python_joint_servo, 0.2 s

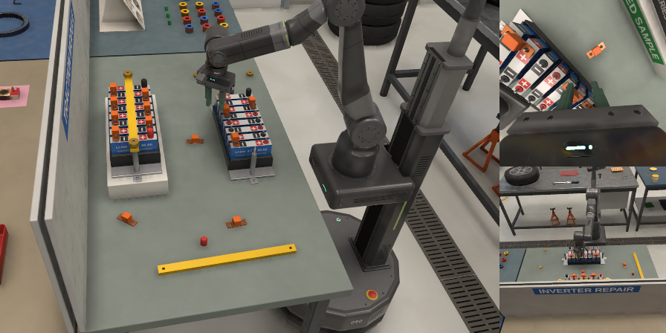R joints 9 28 81 0 71 -63, 526 -137 131, 0 0 -100, 82 -58 0, 34. Torso joints 407. Base. Camera 765 1121 1067, -21 -70 -68, -97 21 8
arm.servo_j([0.151, 0.492, 1.420, -0.001, 1.233, -1.107])
arm.gripper.move(0.034)
torso.move(0.407)
base.move(0.000, 0.000, 0.000)

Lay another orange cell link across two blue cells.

arm.servo_j([0.133, 0.557, 1.375, 0.001, 1.214, -0.706])
